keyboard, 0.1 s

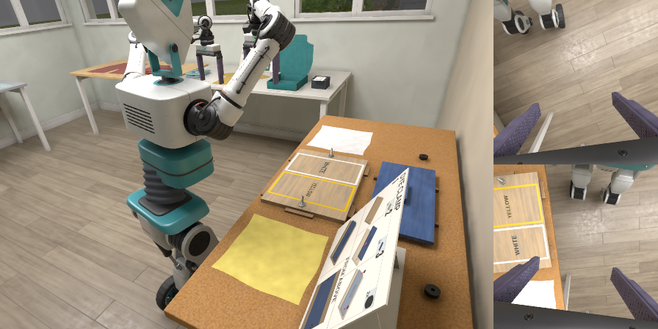R 40 318 1219, 0 100 0, -73 0 68, 128. L -198 384 1516, 0 100 0, -73 0 68, 128. Base. Camera 679, -3 50 86, 100 6 0

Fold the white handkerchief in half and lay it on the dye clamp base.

B 23 0 0.0
